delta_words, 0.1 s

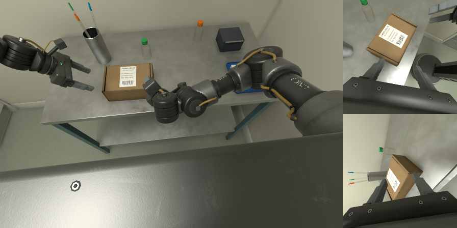R -73 534 375, -28 57 77, 57 74 -35, 70. L -325 505 387, 54 82 20, 34 0 -94, 80. Base. Camera 690, 0 91 42, 100 0 0

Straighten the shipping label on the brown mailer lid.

done
